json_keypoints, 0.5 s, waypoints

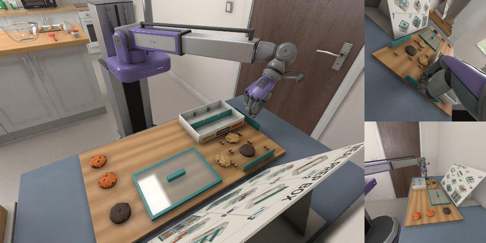R 791 155 77, 0 0 -100, -4 -100 0, 13, tips 15 33 122, 24 61 123, 6 62 123, -9 32 79, -18 32 70. Base. Camera 1093 -429 511, -62 47 -63, 60 80 0
{"arm": {"points": [791.1, 154.8, 196.9, 791.8, 171.2, 76.8, 790.5, 138.1, 76.9], "thumb": [15.2, 33.2, 121.8], "index": [24.1, 61.2, 122.6], "middle": [6.4, 61.5, 122.8], "ring": [-8.8, 31.7, 78.7], "little": [-18.2, 32.4, 70.4]}, "base": [0.0, 0.0, 0.000]}

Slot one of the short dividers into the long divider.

{"arm": {"points": [795.9, 151.8, 163.4, 796.9, 169.1, 43.5, 794.9, 135.7, 43.3], "thumb": [14.4, 33.5, 121.8], "index": [24.1, 61.1, 122.7], "middle": [6.4, 61.6, 122.6], "ring": [-8.8, 31.5, 78.1], "little": [-17.9, 32.7, 71.2]}, "base": [0.0, 0.3, 0.000]}
